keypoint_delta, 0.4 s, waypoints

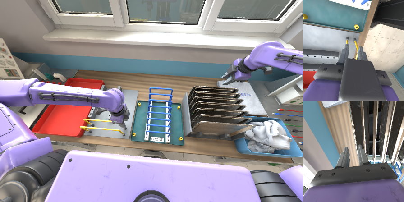R 413 414 397, 3 95 31, -8 31 -95, 28. L -156 548 200, 0 99 -10, -9 -10 -99, 30. Base. Head 5 58. Camera 1530, 0 85 53, 100 0 0

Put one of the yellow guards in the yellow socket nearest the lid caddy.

R500500500500500500500500500 L352510539495493479494502478 B500500500
